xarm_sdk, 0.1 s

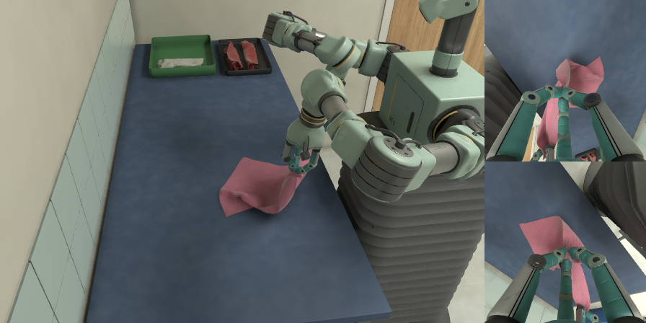R 320 -79 199, 17 -9 -98, -27 95 -14, 2, tips 0 -4 148, 7 9 149, -9 7 147. L 419 94 199, 17 -10 -98, 96 25 14, 2, tips 0 1 146, 6 -7 145, -12 -11 147. Base. Camera 660 934 874, -10 -79 -61, -99 13 0
right.set_servo_cartesian([320.2, -79.0, 198.7, -171.9, 7.9, -163.3])
right.set_gripper_position(12)
right.move_thumb(0.0, -3.8, 147.6)
right.move_index(7.3, 8.9, 148.9)
right.move_middle(-9.1, 7.4, 146.7)
left.set_servo_cartesian([419.2, 94.4, 198.8, 171.8, 8.1, 103.6])
left.set_gripper_position(10)
left.move_thumb(0.0, 0.8, 145.9)
left.move_index(6.4, -7.4, 145.4)
left.move_middle(-11.9, -10.6, 146.5)
base.move(0.0, 0.0, 0.0)

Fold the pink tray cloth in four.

right.set_servo_cartesian([304.7, -70.4, 196.1, -172.8, 6.9, -163.4])
right.set_gripper_position(140)
right.move_thumb(0.0, 18.6, 133.2)
right.move_index(-21.2, -12.2, 126.0)
right.move_middle(14.2, -8.1, 128.7)
left.set_servo_cartesian([403.6, 104.3, 196.6, 172.7, 7.0, 103.7])
left.set_gripper_position(93)
left.move_thumb(0.0, -18.0, 133.5)
left.move_index(-14.6, 8.0, 128.5)
left.move_middle(10.9, 6.5, 129.9)
base.move(0.0, -0.2, 0.0)
